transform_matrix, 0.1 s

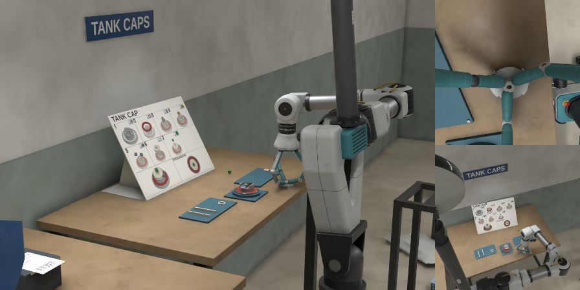R 380 -501 -11, 0 -1 -100, -76 65 -1, 11, tips 0 -10 167, 12 6 168, -12 6 168. Base. Camera -501 1575 731, 47 -85 -25, -87 -48 0
matrix: -0.655 -0.756 0.004 0.380 -0.756 0.655 -0.006 -0.501 0.002 -0.007 -1.000 -0.011; gripper: 0.011; thumb: 0.000 -0.010 0.167; index: 0.012 0.006 0.168; middle: -0.012 0.006 0.168
base: 0.000 0.000 0.000

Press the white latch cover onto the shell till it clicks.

matrix: -0.655 -0.756 0.020 0.380 -0.756 0.655 -0.016 -0.500 -0.001 -0.025 -1.000 0.006; gripper: 0.000; thumb: 0.000 -0.006 0.165; index: 0.005 0.004 0.164; middle: -0.005 0.003 0.165
